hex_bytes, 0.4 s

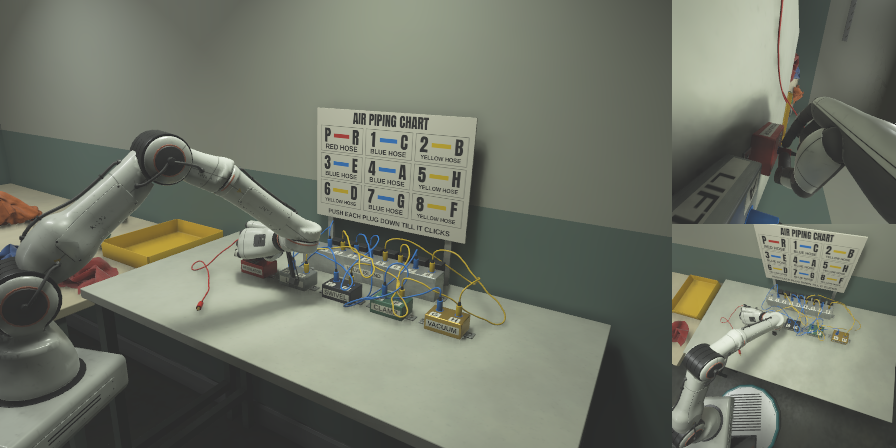R -222 546 1405, -3 50 87, -100 -6 0, 2, tips 21 50 154, 25 83 157, 9 64 89, -15 61 79, -32 60 72. Base. Camera 596, 0 30 95, 100 -1 0

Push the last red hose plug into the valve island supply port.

7A580E69B800800800EE68227CC8057FE8437F37FA7D98B78087D68848087DC852800800800
